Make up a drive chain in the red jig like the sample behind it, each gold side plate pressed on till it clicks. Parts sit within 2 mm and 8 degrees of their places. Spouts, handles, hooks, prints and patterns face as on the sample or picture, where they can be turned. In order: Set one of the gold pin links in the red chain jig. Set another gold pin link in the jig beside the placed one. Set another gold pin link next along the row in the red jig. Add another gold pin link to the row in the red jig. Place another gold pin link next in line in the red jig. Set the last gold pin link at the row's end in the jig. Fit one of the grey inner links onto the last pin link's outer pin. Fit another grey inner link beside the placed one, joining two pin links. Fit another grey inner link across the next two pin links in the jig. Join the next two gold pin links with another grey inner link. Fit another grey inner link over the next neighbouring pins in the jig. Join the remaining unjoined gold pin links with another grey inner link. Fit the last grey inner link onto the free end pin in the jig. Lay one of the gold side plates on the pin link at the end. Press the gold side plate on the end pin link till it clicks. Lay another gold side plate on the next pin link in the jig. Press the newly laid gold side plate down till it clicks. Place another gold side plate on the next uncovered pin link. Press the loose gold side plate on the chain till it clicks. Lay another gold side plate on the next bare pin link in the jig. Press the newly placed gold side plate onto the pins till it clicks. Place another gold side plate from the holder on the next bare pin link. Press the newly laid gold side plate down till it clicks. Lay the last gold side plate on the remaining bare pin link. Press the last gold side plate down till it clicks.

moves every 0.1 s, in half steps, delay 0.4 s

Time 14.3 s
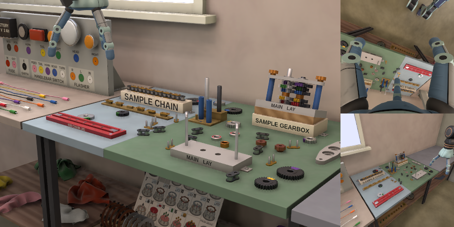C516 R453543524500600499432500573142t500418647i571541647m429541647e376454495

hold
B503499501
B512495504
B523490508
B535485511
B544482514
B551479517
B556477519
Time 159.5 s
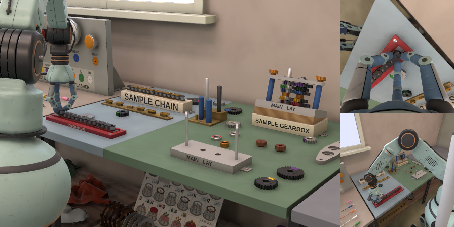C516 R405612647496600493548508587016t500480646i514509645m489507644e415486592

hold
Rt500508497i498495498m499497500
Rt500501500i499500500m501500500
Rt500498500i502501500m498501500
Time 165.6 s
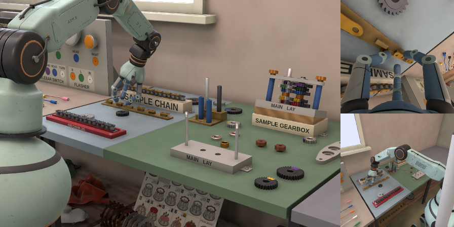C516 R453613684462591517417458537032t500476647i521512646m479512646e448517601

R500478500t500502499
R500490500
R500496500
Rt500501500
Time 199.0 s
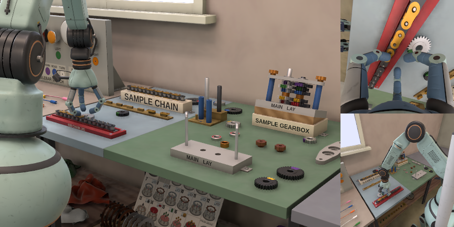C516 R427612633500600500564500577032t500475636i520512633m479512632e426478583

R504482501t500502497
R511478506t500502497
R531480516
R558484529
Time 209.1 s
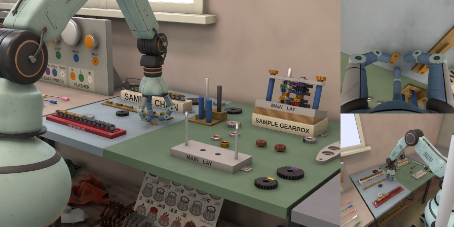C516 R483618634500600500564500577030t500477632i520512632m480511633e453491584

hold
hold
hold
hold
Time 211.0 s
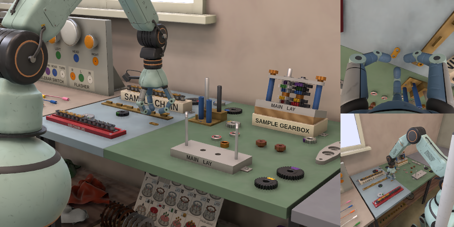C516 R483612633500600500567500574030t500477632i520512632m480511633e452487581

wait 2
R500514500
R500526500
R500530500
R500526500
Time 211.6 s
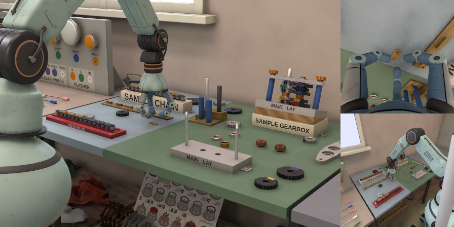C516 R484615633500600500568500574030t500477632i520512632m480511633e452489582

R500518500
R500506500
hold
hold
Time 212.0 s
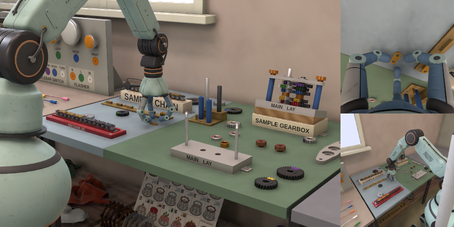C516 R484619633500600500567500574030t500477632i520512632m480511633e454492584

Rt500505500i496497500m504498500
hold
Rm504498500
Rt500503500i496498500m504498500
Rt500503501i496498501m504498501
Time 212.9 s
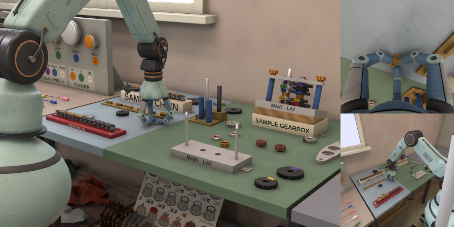C516 R483621633500600500567500574021t500482632i516509632m484509632e454493585

Ri495496497
R500492500t500505498i498496499m506495497
R500478500t500504498i501497500m504495497
R491456498t500505498i502497501m500496500
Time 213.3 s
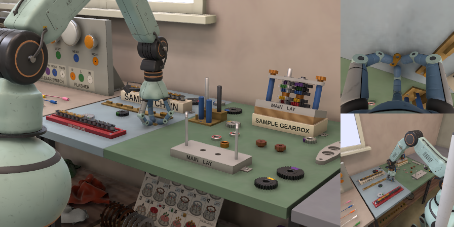C516 R483621633500600500568500574019t500481632i514509631m485509632e454493585

R475432496t500506497
R449428492t500506498i498495499m502499500
R422444487500498500500i496494497m504499499
R403468482t500505497i494493495m504499498
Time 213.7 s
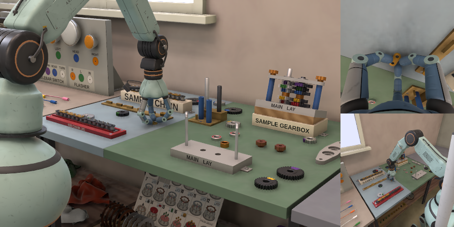C516 R483619633500600500568500574014t500481633i510508630m490508630e453492584

R394482481499498502500m503499498
R392490481499496502500t500506496i493492494
R393494482
R396498482499498502500
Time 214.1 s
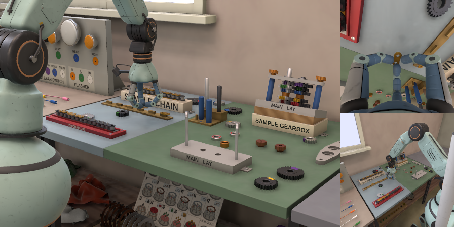C516 R473606631501600500567499574013t500484632i514509633m490505630e445480578

R400506483499498502500t500504499i494498497m502499499
R422514487500498503500m503499499
R458514493t500501504i500502505m500500505
R487508498t500501503i499502504m500500504
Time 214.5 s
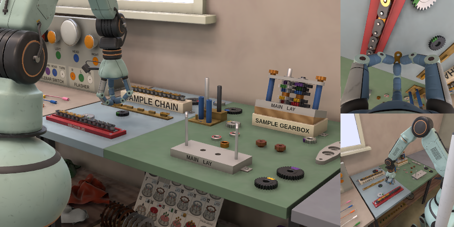C516 R450603626501600500566499576005t500487630i510505630m493504628e435473574

Rt500502502i498501503m501499503
Rt500504501i496499501m504498501
R500500500t500491501i508505500m492505500
Rt500485500i513508499m487508499
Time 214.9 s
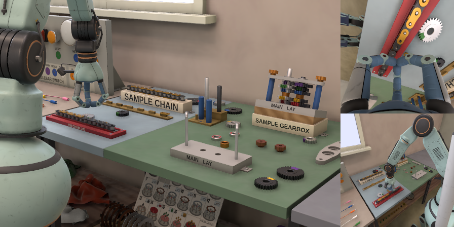C516 R433605624500600500565500576001t500490630i507503629m493504630e428471574

Rm487507499
Ri508504500
hold
hold
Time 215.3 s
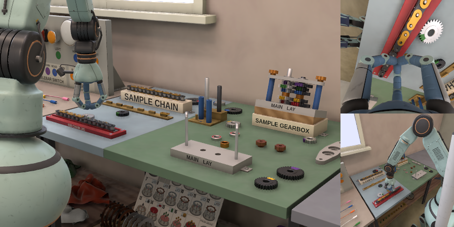C516 R433605623500600500565500576002t500490633i508505633m492505634e428471574

hold
hold
hold
hold
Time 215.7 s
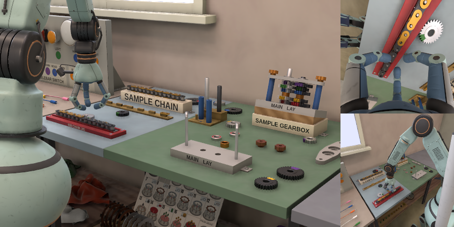C516 R433605623500600500565500576031t500477633i520511632m480511633e428471574

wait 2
R504498511500508500500
R510496520500518500500
R514498525500538503500
R516500529502560504500
R516502529500568503500
R514504531502568501500
R514508531503570502500
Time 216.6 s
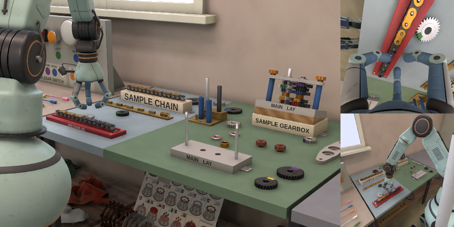C516 R434605625500600500569500572031t500476633i520511632m480512633e428472575

R516508529503570502500
R515512526503568502500
R512516527504566501500
R510526523504558501500
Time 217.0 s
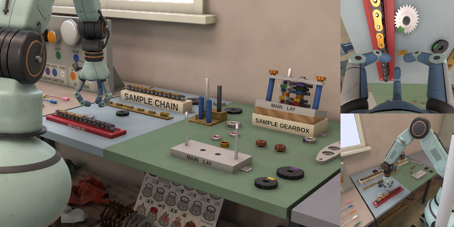C516 R437605632498600501595501532031t500476633i520511632m480512633e430475578

R508534516502544501500
R506536509502524501500
R504530505501508498500
R500518503
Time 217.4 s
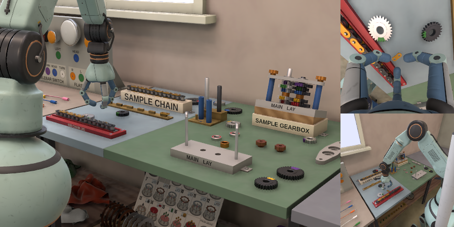C516 R440608638498600505598503481031t500476633i520511632m480512633e432478582

hold
hold
hold
hold
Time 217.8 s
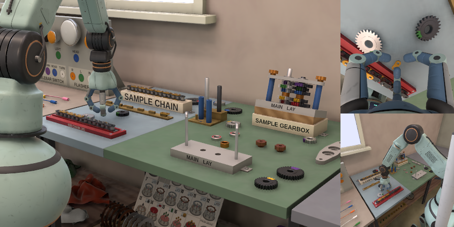C516 R442615641499600506592503460031t500476633i520511632m480512633e433483586

R503504500502512501500
R506506499502524501500
R507508498502530501500
R507508498500530500500
R506510499500530500500
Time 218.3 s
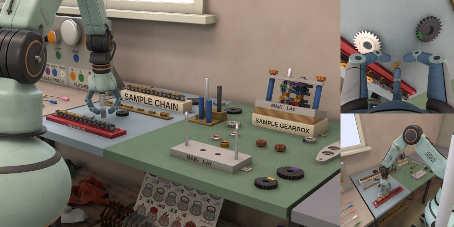C516 R442616641500600506592503461031t500476633i520511632m480512633e433483587

R506510499503526500500
R506512499501516498500
R504514501500506500500
R505510504
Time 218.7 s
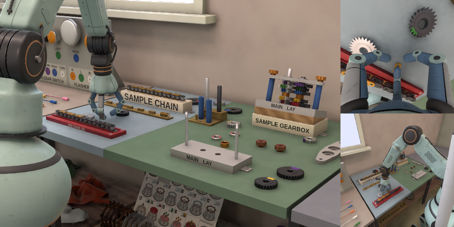C516 R443617641500600507582504443031t500476633i520511632m480512633e434484587

R508502509
R513500512
R516502515
R518502516
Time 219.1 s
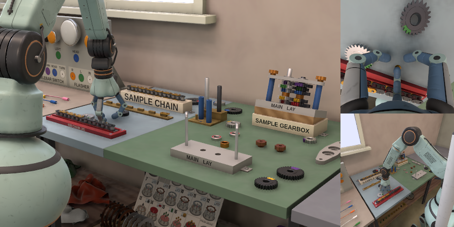C516 R444620641502600508574504432031t500476633i520511632m480512633e434486588

R518500516m500501501
R515500514
R510500510
R505492504
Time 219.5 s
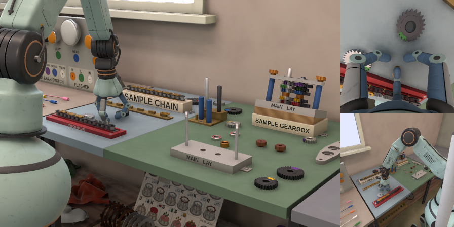C516 R447620643501600508574504433031t500476633i520511632m480511632e436487589

R500482497497500500500
R494480478493500502500
R490484460490500503500
R490490463492500501500
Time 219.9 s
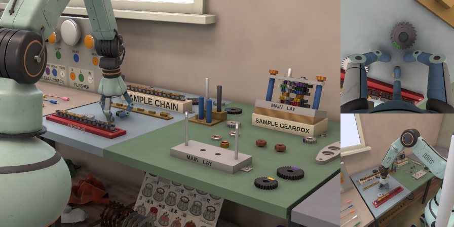C516 R450620646501600507574504433031t500476633i520511632m480512632e437489590

R492496471493500500500
hold
hold
R500502500499500502500
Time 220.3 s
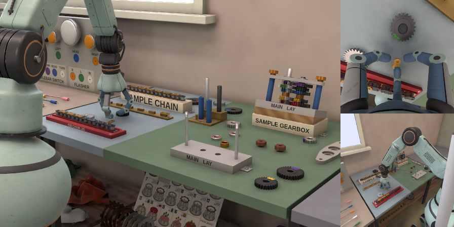C516 R449616642500600503574502433031t500476633i520511632m480512633e436486587

hold
hold
hold
R501504498500486500500
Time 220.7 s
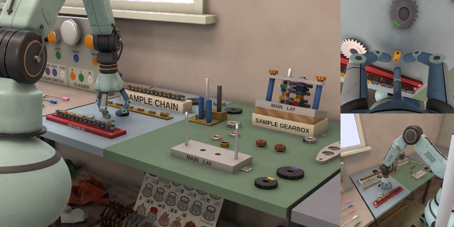C516 R448616638500600500574500433031t500476633i520511632m480512633e436484586

R504510498500472500500
R503512500500466500500
R501514498500466500500
R500518497500478500500
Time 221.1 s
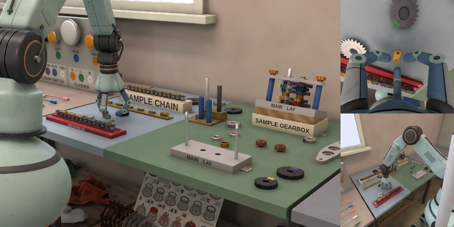C516 R448616638500600500575500434031t500476633i520511632m480512633e436485587

R501522498
R500514500
hold
hold
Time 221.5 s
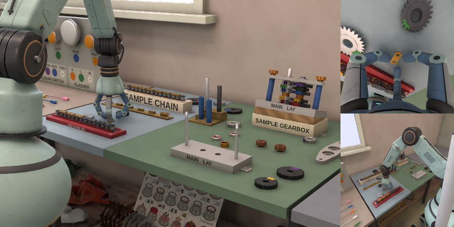C516 R448619637500600500588500453031t500476633i520511632m480512633e437486588

Rt500505500i496498500m504497500
hold
Ri496498500
Rt500503500i496498500m504498500
Rt500503500i496498500m504498500
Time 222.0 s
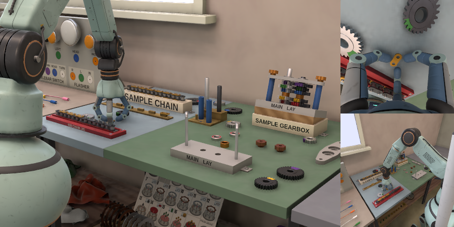C516 R448621637500600500589500454030t500477633i520511632m480512632e437488589

Rt500498500i500500501m500500501
Rt500501499i497498498m503498498
R500504500t500503497i494497496m506497496
Rt500506497i491495495m508495495
Ri493495495
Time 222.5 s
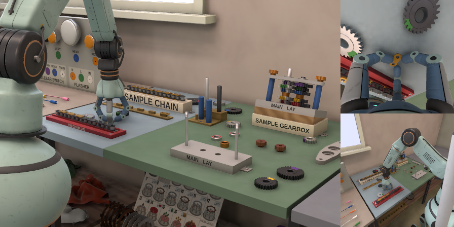C516 R448621637500600500589500454020t500482633i516509633m484509633e437488589

Rt500506497i496495497
Ri498496498
R500500500
R500494500
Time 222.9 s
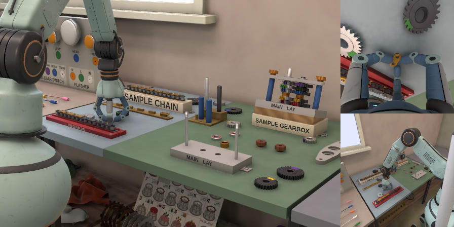C516 R448621637500600500589500454018t500482632i512509631m486509632e437488589

R500488500i500496499m506494496
R500484500t500504497i502497500m503495497
R500482500
R500480500t500505497i502498501
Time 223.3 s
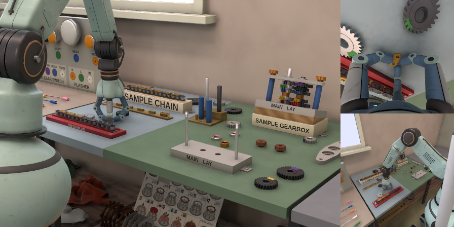C516 R448621637500600500589500454015t500482632i510508630m487509632e437488589

R500484500m503495497
hold
hold
Rm501494498
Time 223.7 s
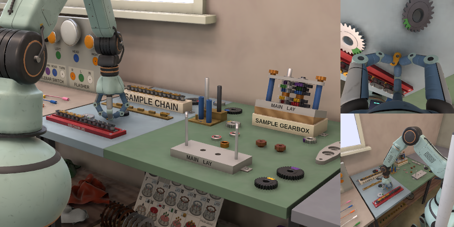C516 R448617637500600500589500454015t500481632i511507630m487509632e437486587

hold
Rt500507496
hold
R500492500i501498499
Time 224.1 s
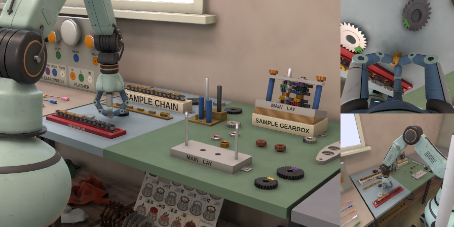C516 R448616637500600500589500454015t500481632i512507631m488509631e436484586

R498476499m501493498
R494466495500488500500
R487462490500468500500i501497500
R484468485500448500500t500507495
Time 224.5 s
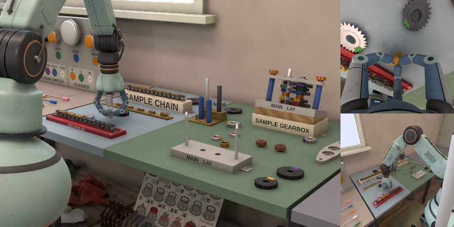C516 R448616637500600500589500454015t500481632i512507631m488509631e436484586

R480476480500436500500i500497500
R478484479500430500500t500508495i500497499m502492497
R475490476500428500500
R474492475500428500500
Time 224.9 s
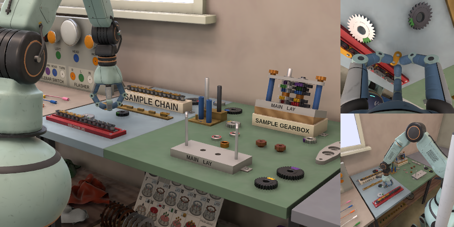C516 R446609636500600500595500470015t500481633i512507631m488508631e435480583

R474494475498426499500
R475496476498426499500
R474498475500428500500
R477502478500444500500
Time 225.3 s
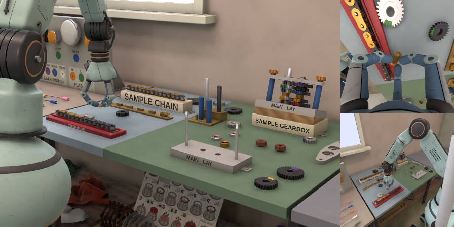C516 R441605631500600500598500522015t500481633i512507631m488508631e432475578

R480508483500466500500
R486512489499486502500
R493508492499496502500t500508494
Ri501496500m501493498
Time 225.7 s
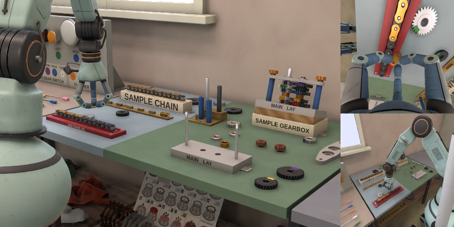C516 R436605625500600500572500569015t500481633i512507631m488508631e429472575

R502500501
hold
hold
hold
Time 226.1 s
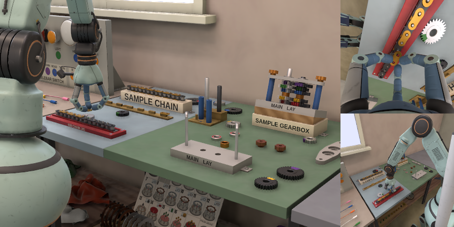C516 R433606623500600500565500576015t500481633i512507631m488508631e428472575

hold
R500510500
R500518500500502503500
R501524498502504504500
R501526498502504504500
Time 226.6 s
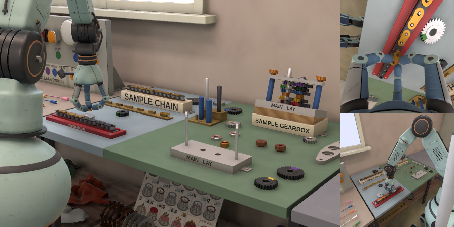C516 R433606623500600500565500576015t500481633i512507632m488508631e429472575

R500522500
R500514500500502503500
hold
R500504500500500500500
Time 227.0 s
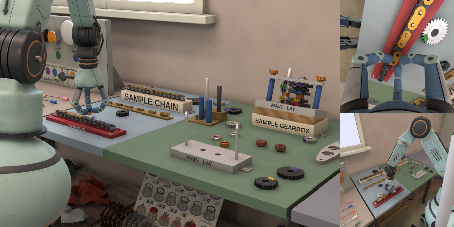C516 R434610623498600500566501575015t500481633i512507632m488508631e429474577

hold
hold
hold
hold
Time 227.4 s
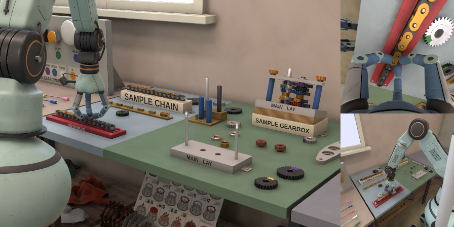C516 R433613623496600501567502574015t500481632i512507631m488508632e431476579

hold
Ri501497500m502495497
Rt500504498i501498500m501497499
Rt500499500i501500500m499500500
Rt500497500i502501500m498501500
Rt500495500i504502500m496502500
Rt500495500i507504500m493504500
Rt500498500i506504501
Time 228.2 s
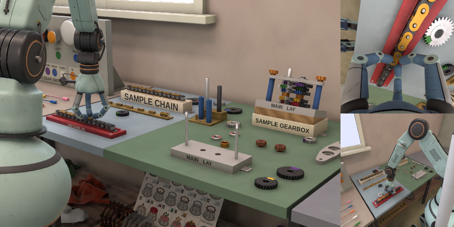C516 R433613623496600501567502574015t500481632i512507631m488509632e430476579

Rm495501501
Ri503501501
R500494500t500500501
R502486501
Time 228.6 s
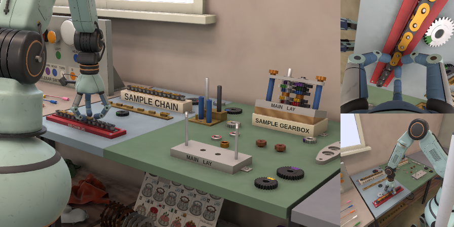C516 R433613623496600501567502574026t500476632i517510631m483511632e430476580

R504488508500498497500
R507494520499496494500i500501501
R507502520499494494500
R503508512
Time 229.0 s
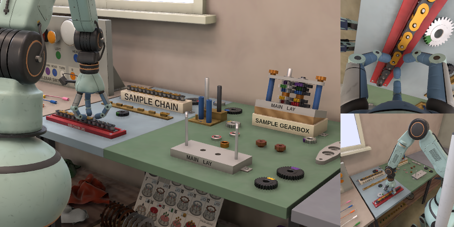C516 R433612623497600501567502574031t500476633i520511632m480511632e430476579

R502514504
R500520500
R500524500t500500501
R502530501
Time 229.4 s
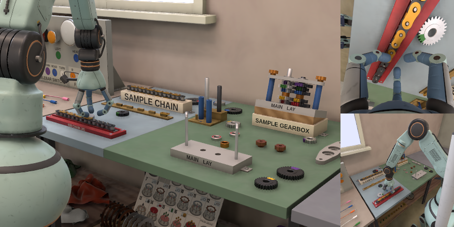C516 R435612626500600500564500576031t500476633i520512633m480511632e430476580

R503530502
Rt500497507
R505510506t500497509
R505488506502500497500t500496511
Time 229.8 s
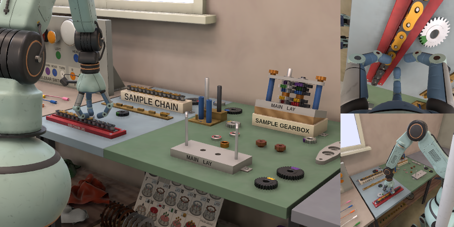C516 R434614626499600500564501577030t500478628i520512633m480511632e430477581

R504482505t500496509
R500490500t500497505
hold
Rt500500499
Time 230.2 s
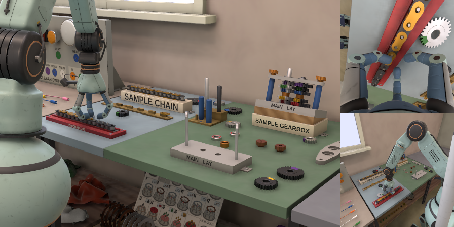C516 R435613626499600499564501577030t500478630i520512633m480511632e430478582

Rt500501498
Rt500501497
R500496500t500501497
R500488500
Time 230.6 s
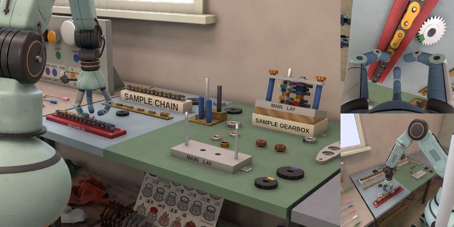C516 R435611627500600500564500577032t500475637i520512633m480511632e430476580

R506480502
R514478505
R536478515
R567484528500496500500
R588492536
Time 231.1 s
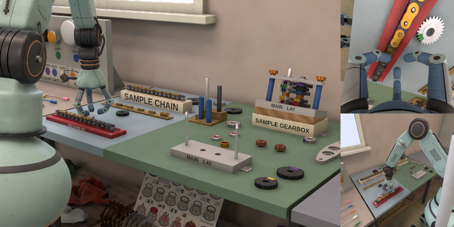C516 R435610627500600500564500577031t500476633i520512633m480511632e429475579

R600500540500496500500
R603504540500494500500
R603506540500494497500
R600506540500494497500
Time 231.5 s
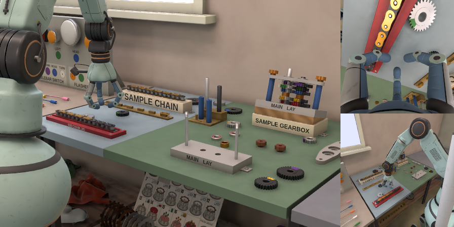C516 R445606631500600500563500578031t500476633i520512633m480511632e432475578

R599506542501494498500
R597510540501494498500
R594514538501494498500
R571516528
